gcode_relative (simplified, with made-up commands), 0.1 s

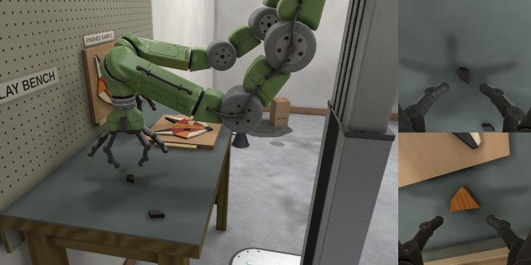R 596 -69 56, 0 0 -100, 23 97 0, 126, tips 18 -98 131, 18 104 128, -18 41 147, -18 -41 147. L 486 222 55, 0 0 -100, -94 -35 0, 126, tips 18 98 131, 18 -103 128, -18 -31 147, -18 31 147. Base. Camera 142 895 449, 20 -90 -39, -98 -22 0

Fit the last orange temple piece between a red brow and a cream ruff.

T1 M100 (thumb) 0.0 -1.1 -1.1
